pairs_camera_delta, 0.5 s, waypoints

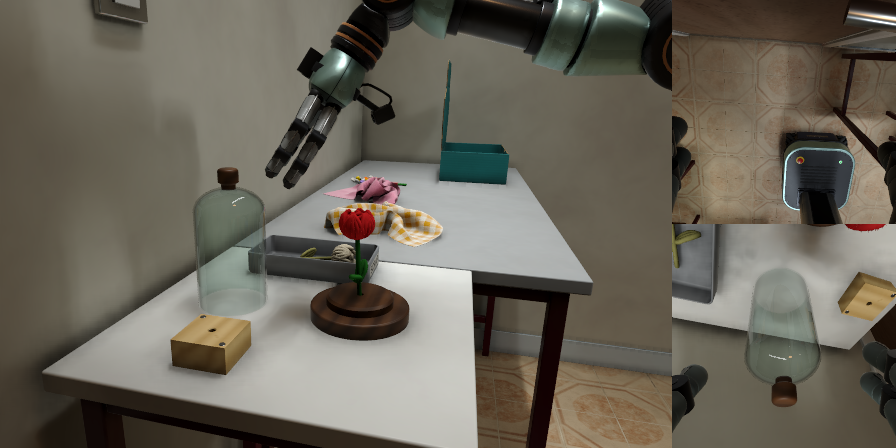R -64 -77 596, -55 82 17, 10 26 -96, 107, tips 0 -63 145, 12 62 147, -12 62 147. L -255 6 71, -2 96 26, 23 -25 94, 126, tips 0 75 145, 12 -74 147, -12 -74 147. Camera 1073, 2 -96 -27

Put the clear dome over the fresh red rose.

R: position x=-9 y=+2 z=+3 rotation rx=-0.1 ry=-0.7 rz=+1.4 grip=+1 thumb thumb_x=+0 thumb_y=-1 thumb_z=+0 index index_x=+0 index_y=+0 index_z=+0 middle middle_x=+0 middle_y=+0 middle_z=-1 | L: position x=+0 y=+0 z=+0 rotation rx=+0.0 ry=+0.0 rz=+0.0
